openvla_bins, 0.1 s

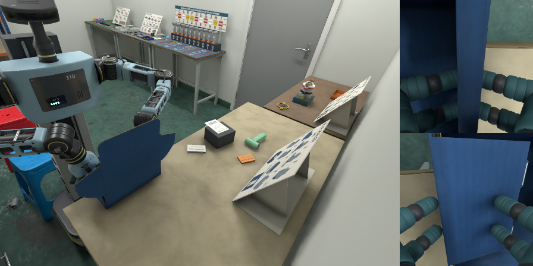R -360 165 726, 12 67 73, 67 -60 44, 57, tips 18 -37 121, 19 37 120, -19 37 120, -19 -36 120. L -223 133 898, -8 81 58, 66 -39 64, 4, tips 19 11 107, 19 -9 105, -19 -9 105, -19 10 106. Base. Camera 1460, 7 -81 -58

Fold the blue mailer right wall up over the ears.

129 132 132 123 125 131 107 128 131 126 128 126 126 128 125 126 128 131 126 128 128 128 128 128 128 0 128 128 128 128 128 128 128 128 128 128 128 128 128 128 128
